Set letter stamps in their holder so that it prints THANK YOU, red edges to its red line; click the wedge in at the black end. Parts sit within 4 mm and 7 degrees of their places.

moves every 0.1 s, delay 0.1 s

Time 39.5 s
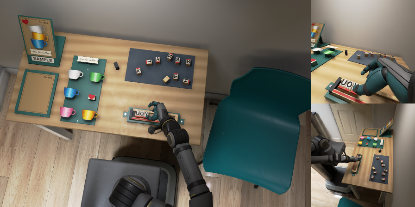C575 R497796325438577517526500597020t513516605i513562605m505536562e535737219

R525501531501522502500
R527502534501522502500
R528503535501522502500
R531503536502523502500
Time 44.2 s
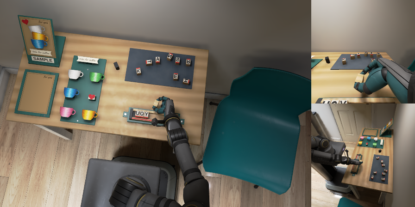C575 R503797327437572529542501591011t513523604i513556605m506538553e532730220

R490497475501484500500e507574457
R491499482500487500500
R494499490
hold
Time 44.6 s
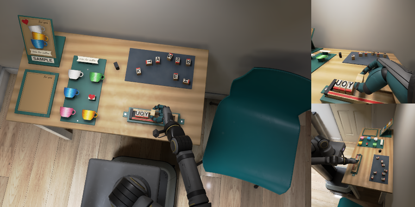C575 R500796320434572521530500595011t513523604i513556605m506538553e534750209

hold
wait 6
R500501501
hold
hold
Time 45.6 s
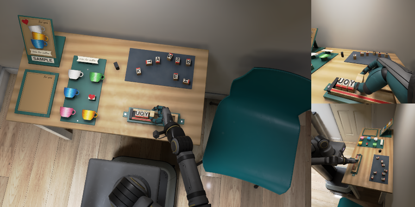C575 R500796320434572520530500596011t513523604i513556605m506538553e534750209

R500500501
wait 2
R500505501500498500500
R499511501500496500500
R498515502
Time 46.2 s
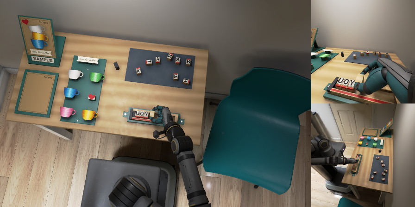C575 R500798320433572519528500596011t513523604i513556605m506538553e534752209

R498515502
R497514501
R497512501
R497510501
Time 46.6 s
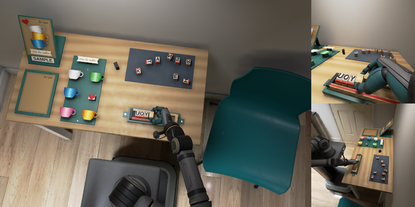C575 R499802321433572518526500597012t513522604i513555605m506538553e535753211

R499508501t501510498i501490497
R500505501t500504499i500497499
Rt500500499i500501500
R500501501t500499500i500502500
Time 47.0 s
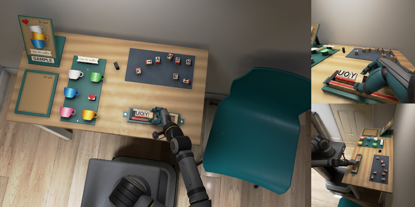C575 R498804321433572518526500597014t513521604i513557605m506538553e536753211

Rt500499500i500502500
Rt500498500i500502500
Rt500497500i500504500
Rt500496500
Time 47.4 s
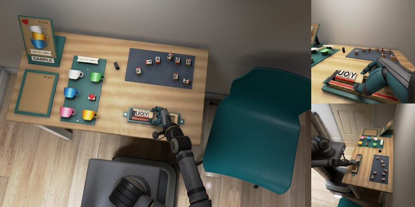C575 R498805321433572518526500597018t513518604i513560605m506538553e536753211

hold
Rt500497500
Rt500499500m500500501
Rm500499505
Rt500501500m500499506
